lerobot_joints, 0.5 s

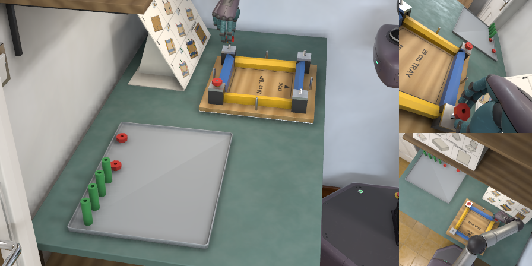R joints 6 59 -31 68 63 81 -127, 612 -106 917, 0 0 -100, 22 98 0, 24, tips 15 27 124, 24 66 126, 6 65 125, -10 43 56, -22 42 51. Torso joints 698. Base. Camera 414 1660 1755, 14 -81 -57, -99 -17 0
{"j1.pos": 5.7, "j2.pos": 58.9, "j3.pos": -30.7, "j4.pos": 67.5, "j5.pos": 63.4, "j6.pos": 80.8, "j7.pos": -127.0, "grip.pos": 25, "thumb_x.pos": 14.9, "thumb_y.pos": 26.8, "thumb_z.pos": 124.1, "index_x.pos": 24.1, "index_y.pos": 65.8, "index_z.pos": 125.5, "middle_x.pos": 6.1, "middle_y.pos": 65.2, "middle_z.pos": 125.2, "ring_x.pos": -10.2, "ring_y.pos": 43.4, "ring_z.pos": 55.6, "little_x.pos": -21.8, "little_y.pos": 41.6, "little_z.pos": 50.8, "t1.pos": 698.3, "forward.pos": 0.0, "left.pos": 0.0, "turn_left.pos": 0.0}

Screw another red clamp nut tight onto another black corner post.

{"j1.pos": 6.0, "j2.pos": 60.0, "j3.pos": -30.2, "j4.pos": 67.3, "j5.pos": 63.5, "j6.pos": 80.3, "j7.pos": -128.0, "grip.pos": 9, "thumb_x.pos": 16.4, "thumb_y.pos": 41.6, "thumb_z.pos": 120.0, "index_x.pos": 22.1, "index_y.pos": 57.1, "index_z.pos": 122.6, "middle_x.pos": 6.0, "middle_y.pos": 60.0, "middle_z.pos": 123.2, "ring_x.pos": -10.3, "ring_y.pos": 43.7, "ring_z.pos": 55.4, "little_x.pos": -21.2, "little_y.pos": 40.9, "little_z.pos": 51.3, "t1.pos": 698.3, "forward.pos": 0.1, "left.pos": 0.0, "turn_left.pos": 0.0}
